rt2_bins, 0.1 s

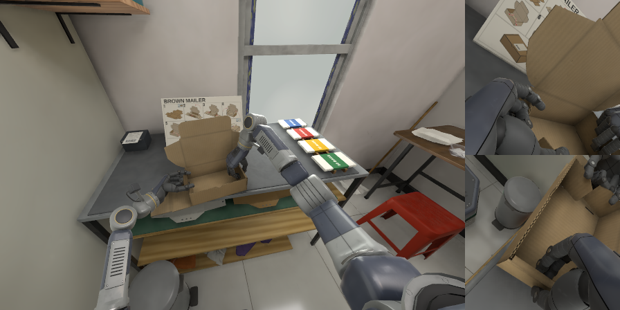R 595 -98 866, 7 -26 -96, -24 94 -26, 5, tips 15 37 122, 23 57 123, 6 57 122, -10 42 59, -21 40 54. L 559 116 891, 25 -95 -20, -97 -25 -2, 39, tips 25 -11 125, 18 -85 126, 6 -43 73, -10 -41 65, -21 -39 59. Base. Camera 117 -10 1353, 78 -9 -62, -11 -99 0

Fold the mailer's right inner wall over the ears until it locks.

0 128 128 128 128 128 128 255 128 128 128 128 128 128 128 128 128 128 128 127 128 129 127 128 128 128 128 128 128 137 128 128 128 128 128 128 128 128 128 128 128 128 128 128 128 128 128 128
